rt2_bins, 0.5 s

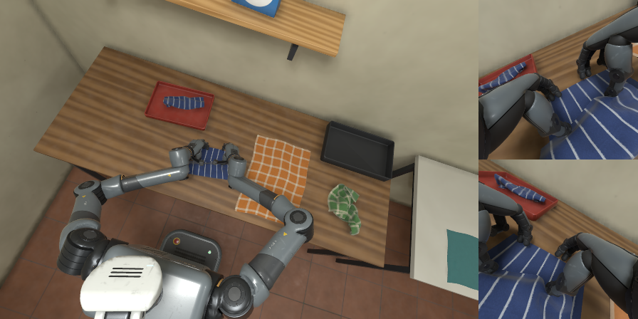R 612 -29 21, -5 25 -97, 99 14 -2, 59, tips 16 9 124, 27 84 124, 6 86 125, -13 40 66. L 586 72 21, 0 -27 -96, -100 -6 2, 60, tips 17 -9 124, 27 -84 125, 6 -87 125, -13 -40 67. Base. Camera 201 -104 1146, 35 0 -94, 30 -95 11

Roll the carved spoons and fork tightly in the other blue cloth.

0 127 128 128 128 128 128 107 128 128 128 128 128 128 128 127 128 128 128 128 128 128 128 128 128 128 125 128 122 128 128 132 128 128 127 128 128 128 125 128 128 128
